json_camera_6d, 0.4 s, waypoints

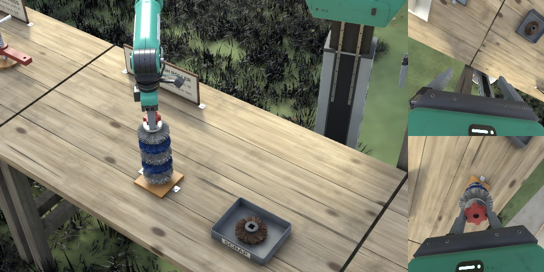R -156 -55 1888, 3 73 68, 6 68 -73, 48. L 575 -129 1629, 3 73 68, -95 -20 26, 110. Camera 1518, -3 -73 -68
{"right": {"position": [-0.156, -0.055, 1.888], "rotation": [0.998, -0.061, 0.025, 0.060, 0.681, -0.730], "gripper": 0.048}, "left": {"position": [0.575, -0.129, 1.629], "rotation": [-0.323, 0.653, -0.684, -0.946, -0.199, 0.257], "gripper": 0.110}}

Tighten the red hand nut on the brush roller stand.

{"right": {"position": [-0.156, -0.054, 1.889], "rotation": [0.653, 0.503, -0.565, -0.757, 0.458, -0.466], "gripper": 0.038}, "left": {"position": [0.575, -0.129, 1.629], "rotation": [-0.323, 0.653, -0.685, -0.946, -0.199, 0.257], "gripper": 0.110}}
